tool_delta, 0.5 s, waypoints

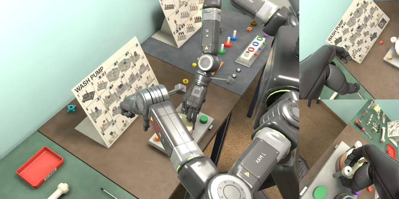R 191 979 844, 0 100 0, -51 0 -86, 33, tips 14 23 124, 24 70 125, 7 71 125, -10 40 64, -22 41 57. L -28 785 659, -1 100 0, 50 0 -86, 62, tips 15 -8 124, 24 -85 125, 7 -85 125, -10 -41 66, -22 -39 60. Base. Camera 1927, 0 72 69, 100 -1 0

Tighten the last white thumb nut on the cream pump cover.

R500502499499501377501t500500500i500499500m500500500r500500502l500499501 L499500500500500500501t500500500i500500500m500500500r500500500l500500500 B500500500
